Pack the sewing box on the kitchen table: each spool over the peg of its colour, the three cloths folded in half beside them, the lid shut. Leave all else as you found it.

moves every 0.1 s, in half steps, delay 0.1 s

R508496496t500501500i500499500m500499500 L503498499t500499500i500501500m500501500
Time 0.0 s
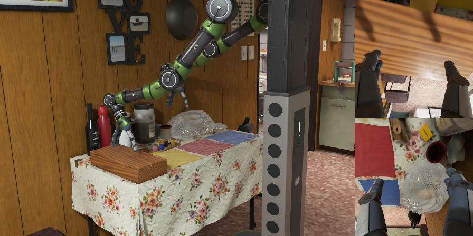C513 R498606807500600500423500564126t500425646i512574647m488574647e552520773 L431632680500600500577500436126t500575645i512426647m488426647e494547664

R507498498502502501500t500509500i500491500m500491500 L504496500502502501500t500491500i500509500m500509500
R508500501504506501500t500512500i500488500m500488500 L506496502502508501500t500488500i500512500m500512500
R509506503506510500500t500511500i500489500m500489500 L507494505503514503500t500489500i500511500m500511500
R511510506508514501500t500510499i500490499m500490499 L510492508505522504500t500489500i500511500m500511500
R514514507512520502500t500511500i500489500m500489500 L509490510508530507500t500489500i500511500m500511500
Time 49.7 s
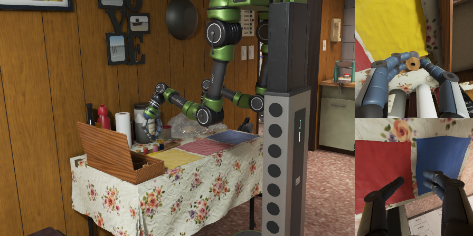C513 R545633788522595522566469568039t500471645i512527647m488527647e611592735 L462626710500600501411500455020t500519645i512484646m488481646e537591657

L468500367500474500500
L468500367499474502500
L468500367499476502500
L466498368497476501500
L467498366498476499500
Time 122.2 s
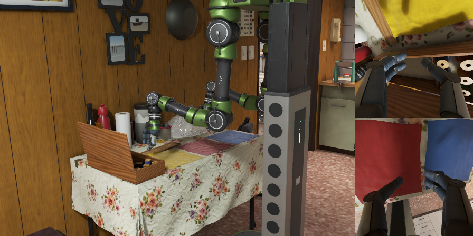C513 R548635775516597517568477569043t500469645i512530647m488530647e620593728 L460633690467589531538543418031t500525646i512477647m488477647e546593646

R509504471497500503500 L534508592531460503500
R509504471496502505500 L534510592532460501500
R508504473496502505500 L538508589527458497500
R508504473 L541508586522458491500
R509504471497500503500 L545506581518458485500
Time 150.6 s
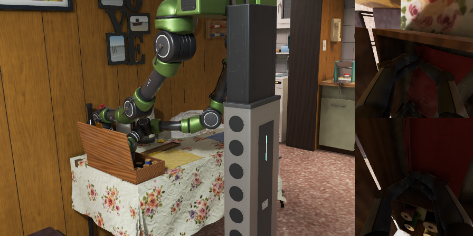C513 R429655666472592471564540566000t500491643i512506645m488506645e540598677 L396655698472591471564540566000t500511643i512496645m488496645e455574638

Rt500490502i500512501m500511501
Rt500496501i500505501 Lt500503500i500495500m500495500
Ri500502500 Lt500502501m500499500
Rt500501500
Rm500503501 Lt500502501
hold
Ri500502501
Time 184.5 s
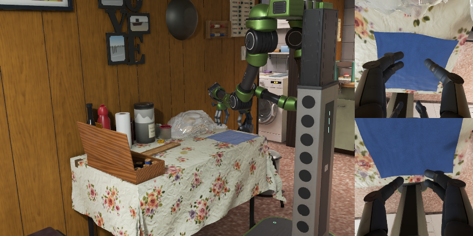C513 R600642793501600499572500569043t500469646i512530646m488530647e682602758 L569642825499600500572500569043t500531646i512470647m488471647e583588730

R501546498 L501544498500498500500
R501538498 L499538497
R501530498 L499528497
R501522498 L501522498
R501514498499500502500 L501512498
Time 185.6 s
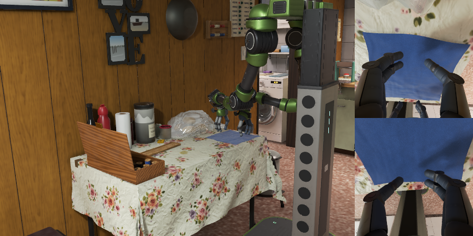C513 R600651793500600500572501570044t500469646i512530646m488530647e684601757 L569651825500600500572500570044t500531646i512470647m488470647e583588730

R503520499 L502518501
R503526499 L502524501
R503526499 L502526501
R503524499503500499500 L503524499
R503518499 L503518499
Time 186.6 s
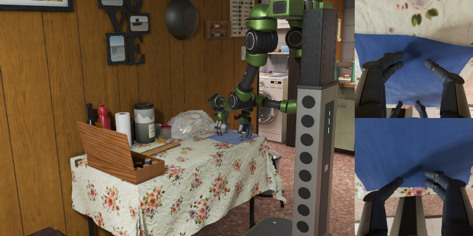C513 R600657793500600500572499570044t500469646i512530646m488530647e684601757 L570657825500600500572500570044t500531646i512470647m488470647e583587732

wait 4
R499498497
hold
hold
hold
R501500498
R501502498 L501500498
R501504498 L501504498
R501506498 L501506498
R501506498 L501506498
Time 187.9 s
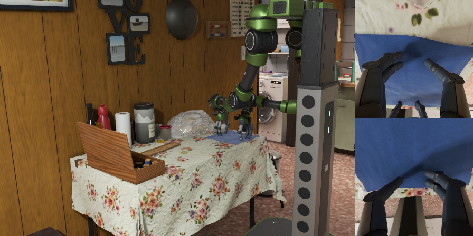C513 R600658793500600500572499570044t500469646i512530646m488530647e684601757 L570658825500600500572500570044t500531646i512470647m488470647e583587732

R501506498 L501506498
R501508498
R501506498
hold
R501504498
Rt500499500
Rm500499500
hold
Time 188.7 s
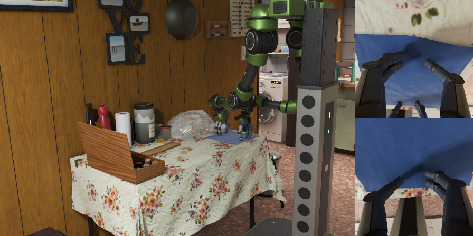C513 R600658793500600501572499570044t500469645i512530646m488530647e684601757 L570658825500600500572500570044t500531645i512470646m488470646e583587732

Lt500501500
Rm500499501 Lm500499500
hold
Rt500498501i500500501
Rt500503500i500496500m500495500 L501504498t500496500i500504500m500504500
Rt500504500i500495500 Lt500495500i500505500
Rt500505500i500495500m500495500 Lm500505500
R501504498i500495500m500495500 Lt500495500i500505500m500505500
Rt500505500i500495500m500495500 Lt500495500i500505500m500505500
Rt500505500i500495500m500495500 Lt500495500i500505500m500505500
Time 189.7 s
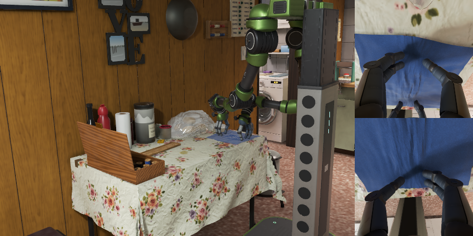C513 R600658793500600501572499570037t500473645i512525647m488528647e684601757 L570658825500600500572500570036t500527645i512473647m488474646e583587732

Rt500505500i500495500m500494500 Lt500495500i500505500m500505500
Rt500505500i500495500 Lt500495500i500505500m500505500
Rt500505500i500495500m500494500 Lt500495500i500505500m500505500
Rt500505500i500495500m500494500 Lt500495500i500505500m500505500
R501504498t500505500i500494500m500494500 Lt500495500i500505500m500505500
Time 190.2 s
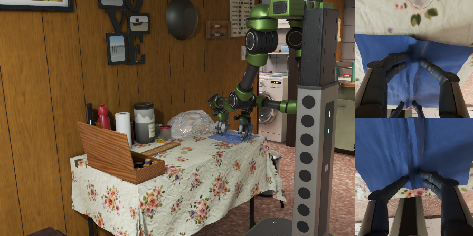C513 R600658793500600501572499570027t500478646i512519647m488525647e684601757 L570658826500600500572500570026t500522646i512479647m488479647e583587732

Rt500505500i500494500m500494500 Lt500494500i500505500m500505500
Rt500505500i500494500m500494500 L500504496500500500500t500494500i500505500m500505500
Rt500505500i500494500m500494500 Lt500499500i500505500m500505500
Rt500505500i500494500m500494500 Li500505500m500505500
Rt500506500i500493500m500493500 Li500505500m500505500
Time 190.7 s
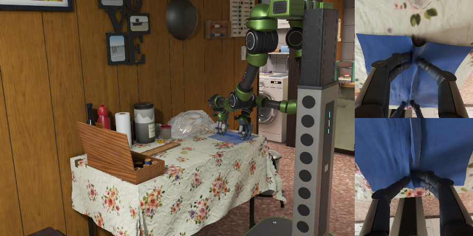C513 R600658794500600501572499570014t500485646i512512647m488520647e684601757 L570658826501600501572499570015t500518646i512486647m488486647e583587732

Rt500506499i500493499m500493499 Li500506500m500506500
R501504496t500506500i500493499m500493499 L501506498i500506500m500506500
Rt500505500i500493499m500493499 Li500506500m500506500
Rt500505500i500494499 L501504498i500506500m500506500
Rt500506500i500494499m500495500 Li500506500m500506500
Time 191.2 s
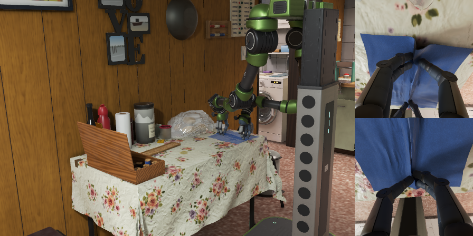C513 R600658793500600501572499570000t500492646i512506648m488511646e684601757 L569658825500600500572500570010t500519646i512492647m488491647e583587732

Rt500502499i500498499m500495500 Li500506499m500502499
Rt500501499m500495500 Lt500498499i500502499m500502499
Rm500494500 Lt500490496i500507496m500508496
Rm500493499 Lt500482493i500512494m500514494
Rt500505498i500496498m500496498 Lt500478490i500516492m500517492
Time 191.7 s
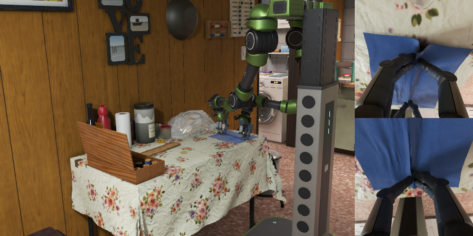C513 R600658793500600501572499570000t500491646i512506647m488508648e684601757 L570658825500600500572500570000t500513644i512498645m488498645e583587732

Rt500513494i500489495m500490495 L501502498
Rt500521489i500483492m500485492
Rt500523487i500481490m500483491 L501504498
hold
Ri500482491
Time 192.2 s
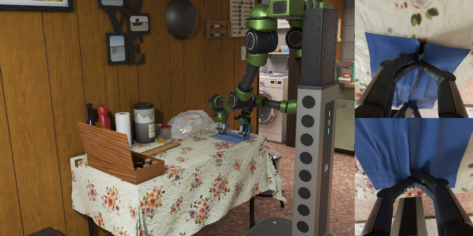C513 R600658793500600501572499570000t500493645i512505647m488506646e684601757 L570658825500600500572499570000t500513644i512498645m488499645e583587732

hold
R501504498
hold
hold
R503506499
hold
R503504499
L501506498
hold
L501504498
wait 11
R501500498 L501500498
R501496498 L501494498
R501488498 L501486498
R503480497m500485493 L501478498
R503470497 L501468498
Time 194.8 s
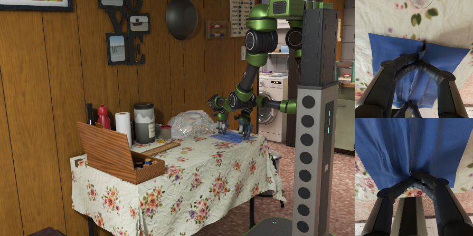C513 R600657794500600501572499570000t500494645i512505647m488505645e684601757 L570657825500600500572500570000t500512643i512499645m488499645e583587731

R501462496 L501460498
R501454498 L499454497
R501448498 L499448497
R501444498 L499444497
R501444498 L501442498
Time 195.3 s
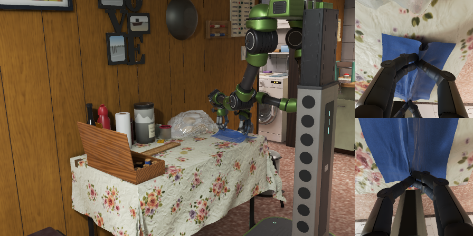C513 R600649794500600501572499570000t500494645i512505647m488505645e684601757 L570650825500600500572499570000t500512643i512499645m488499645e583588731

R501444498 L501442498
R501444498 L501442498
R501442498 L501442498
R501442498497500501500 L501440498
R501442498 L501440498
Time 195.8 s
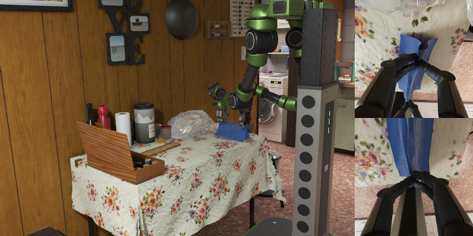C513 R600638794500600501572500570000t500494645i512505647m488505645e682602758 L570638825500600500572499570000t500512643i512499645m488499645e583588730

R501444498 L501442498
R501448498500500500500 L501448498
R501456496 L501454498
R501464498 L499464497
R501472498 L499472497
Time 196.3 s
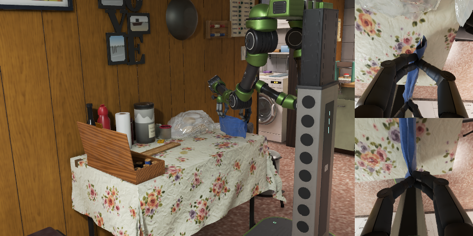C513 R600627794500600500572500570000t500494645i512505647m488505645e679602760 L570627825500600500572499570000t500512643i512499645m488499645e583587732

L499482497
hold
hold
hold
hold
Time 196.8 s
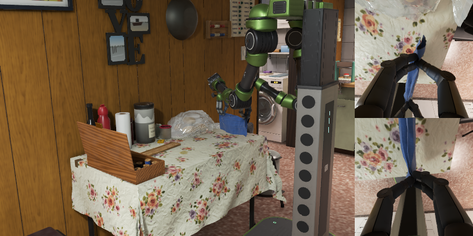C513 R600625794500600500572500570000t500494645i512505647m488505645e679602760 L570625825500600500572500570000t500512643i512499645m488499645e583587732

hold
hold
B500501500
B501504500
L501498498 B501511500
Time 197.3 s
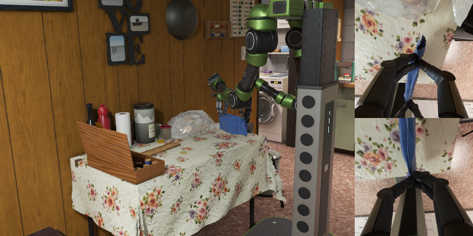C513 R600625793500600500572501570000t500494645i512505647m488505645e678602760 L569625825500600500572500570000t500512643i512499645m488499645e582587732

L499498497500500500500 B502519500
R496498492 B503528500
B504535500
B504542500
B505548500
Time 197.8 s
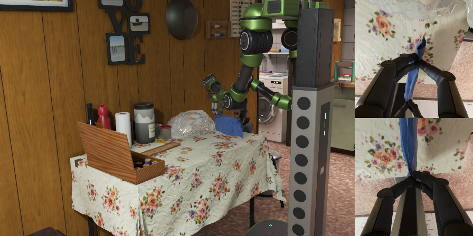C513 R588625782500600500572500570000t500494645i512505647m488505645e667602749 L558625814500600500572500570000t500512643i512499645m488499645e571587721

B506554500
B506559500
B507563500
B507566500
B508569500
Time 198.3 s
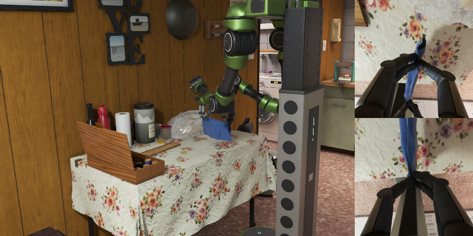C513 R568625763500600500572500570000t500494645i512505647m488505645e649602732 L537625794500600500572500570000t500512643i512499645m488499645e553587704

B508571500
B508572500
B507572500
B507571500
B507569501
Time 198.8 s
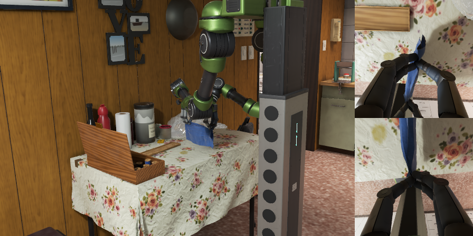C513 R540625736500600500572500570000t500494645i512505647m488505645e621602706 L509625768500600500572500570000t500512643i512499645m488499645e525587677

B507566501
B507563500
B506558499
B506553500
B505547500
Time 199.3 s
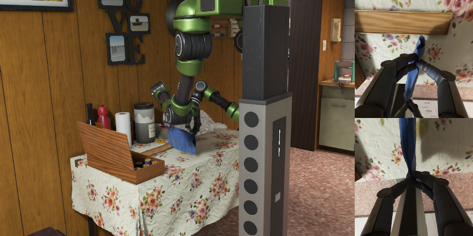C513 R515625712500600500572500570000t500494645i512505647m488505645e596602681 L485625744501600500572499570000t500512643i512499645m488499645e500587653

B504540500
B503533500
B503526500
B502518500
B501510500
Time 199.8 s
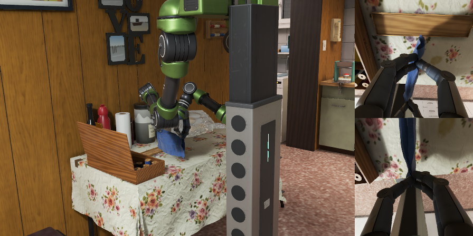C513 R502625699500600500572500570000t500494645i512505647m488505645e581602667 L471625731501600500572499570000t500512643i512499645m488499645e485587639

hold
hold
hold
hold
hold
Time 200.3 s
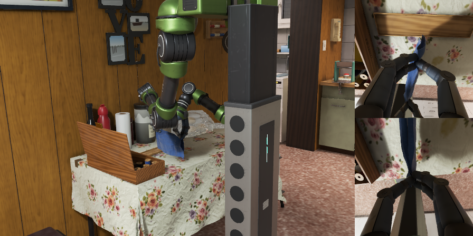C513 R501625698500600500572501570000t500494645i512505647m488505645e580602665 L471625730500600500572500570000t500512643i512499645m488499645e483587637

hold
hold
hold
hold
hold
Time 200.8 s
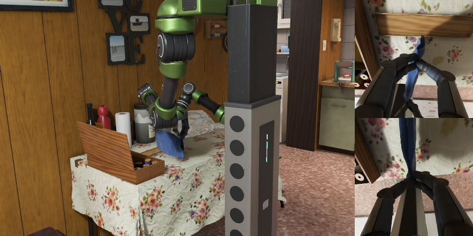C513 R501625698500600500572500570000t500494645i512505647m488505645e579602665 L470625730500600500572500570000t500512643i512499645m488499645e483587637

hold
hold
hold
hold
hold
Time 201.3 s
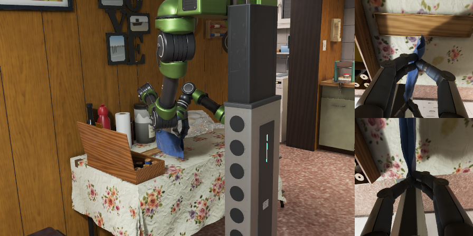C513 R501625698500600500572500570000t500494645i512505647m488505645e580602665 L470625730500600500572500570000t500512643i512499645m488499645e483587637

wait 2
R493498497 L493498497
R482498497499500502500 L482498497499500502500
R467496496497500503500 L467496496497500503500
R455496496496498505500 L453496495496498505500
R440496495493498506500 L438494494493498506500
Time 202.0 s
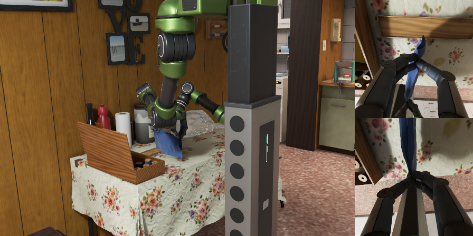C513 R498625698499600499572502570000t500494645i512505647m488505645e578602666 L467625730499600499572501570000t500512643i512499645m488499645e483586637

R429496495493498508500 L426496492493498508500
R421494494492498510500 L419494493492498510500
R419494495492498510500 L415494492492498510500
R417494495490498509500 L414494491490498509500
R417494495490498509500 L414492491490498509500
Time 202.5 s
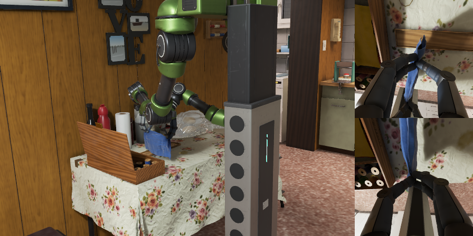C513 R483625697494600494570509570000t500494645i512505647m488505645e569603672 L452624729494600494570508570000t500512643i512499645m488499645e477583641

R417494495490498509500 L413494493490498509500
R417494495491498512500 L413494493491498512500
R417494493492498510500 L416494490492498510500
R419496487492498510500 L416496484492498510500
R422500475492500510500 L422500475492500510500
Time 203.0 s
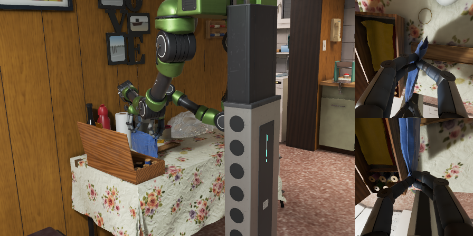C513 R465624696488598487569518571000t500494645i512505647m488505645e556601679 L433624727488598487569518571000t500512643i512499645m488499645e469576646

R428506465493500508500 L424504463493500508500
R431508455493500508500 L430508453493500508500
R434512448493500508500 L434512448493500508500
R437516445 L437516445493500508500
R442522444495500507500 L439522445493500506500
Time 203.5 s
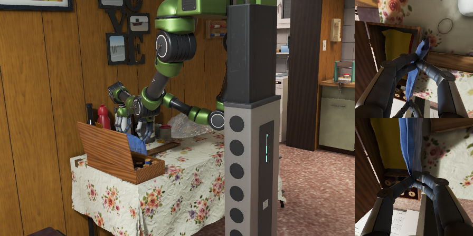C513 R451626688483597482567525570000t500494645i512505647m488505645e549600680 L419626718482597482567525569000t500512643i512500645m488499645e464575643

R447534448495500507500 L445534448493500506500
R453544453493500508500 L452544452493500506500
R461550460 L461548460495500507500
R469546467495500507500 L469546467495500507500
R477538475496500505500 L477538475
